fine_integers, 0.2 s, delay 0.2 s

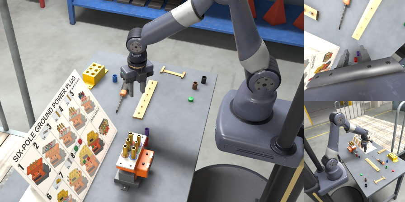R 488 84 967, -1 0 -100, -71 -71 0, 36. Base. Camera 187 1100 1893, 17 -72 -68, -96 -27 4
48775,8402,96745,-29013,12047,138,3600,0,0,0

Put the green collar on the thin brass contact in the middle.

52073,-932,94286,-29046,12064,53,3600,-11,-5,0
